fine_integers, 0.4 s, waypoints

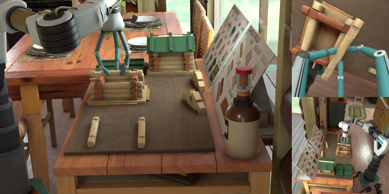R 385 -319 126, 1 0 -100, -50 -86 0, 31, tips 0 -16 201, 21 12 200, -21 13 199. Base. Camera -116 -1828 620, 35 87 -35, 92 -39 -4
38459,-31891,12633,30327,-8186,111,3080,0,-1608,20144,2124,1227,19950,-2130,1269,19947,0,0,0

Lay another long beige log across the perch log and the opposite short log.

38329,-31115,12183,30710,-6711,81,1584,0,-623,19882,2014,532,19872,-2090,582,19863,-1,0,1
